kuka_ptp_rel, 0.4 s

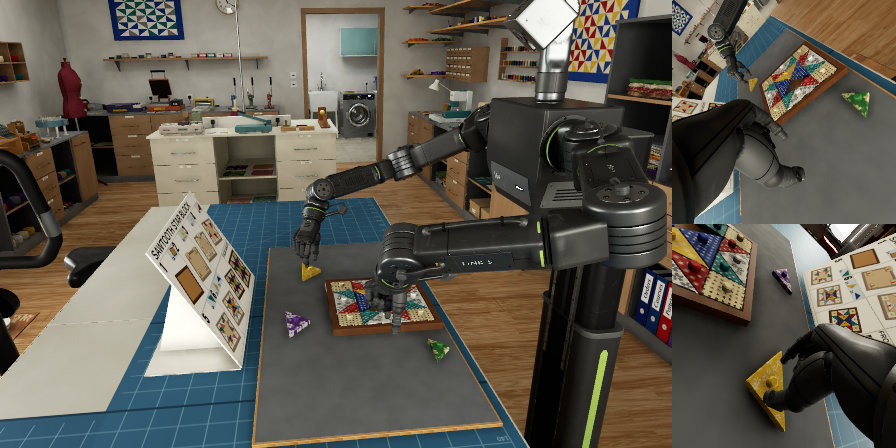R joints 52 41 -61 70 90 -54 -47, 586 -207 48, -1 0 -100, 49 87 0, 24, tips 12 14 104, 13 65 105, 6 37 62, -9 34 55, -18 33 49. L joints 75 70 -89 96 119 -62 -72, 464 288 141, 0 0 -100, -6 100 0, 24, tips 12 -14 105, 13 -64 105, 5 -37 62, -8 -34 56, -18 -33 50. Torso joints 883. Base. Camera 636 1031 597, -9 -94 -33, -99 10 -2

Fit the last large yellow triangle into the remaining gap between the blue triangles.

R: PTP_REL {A1 0.08, A2 -0.25, A3 -0.03, A4 -0.41, A5 -0.13, A6 0.01, A7 0.00}
R: GRIP(23.4)
R: SET_thumb({thumb_x 0.0, thumb_y 1.9, thumb_z 0.0})
R: SET_index({index_x 0.1, index_y -1.6, index_z 0.1})
R: SET_little({little_x -0.1, little_y -0.6, little_z 1.2})
L: GRIP(24.4)
